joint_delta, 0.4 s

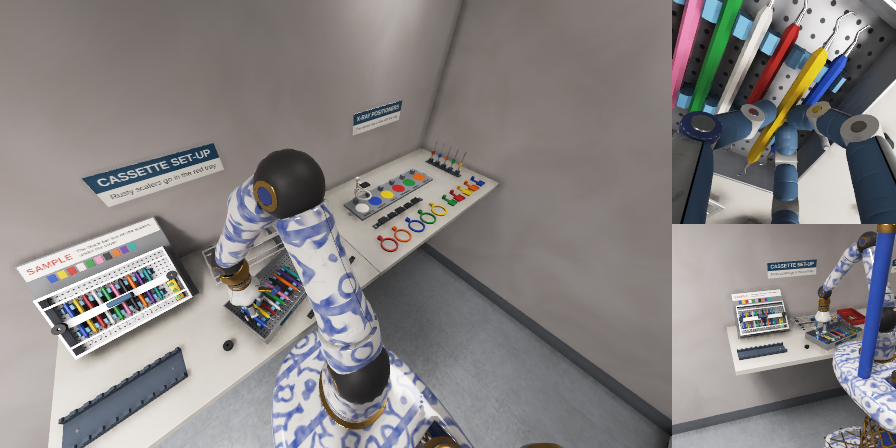R joints 10 27 30 126 -24 33 -70, 410 98 48, 0 0 -100, -29 96 0, 8, tips 0 -15 147, 9 7 145, -8 7 146. Torso joints 556. Base. Camera 3 99 733, 55 -45 -71, -64 -77 0

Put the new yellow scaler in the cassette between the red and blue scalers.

R487516485503484480515492t500507497i497497498m504495497 B500500500
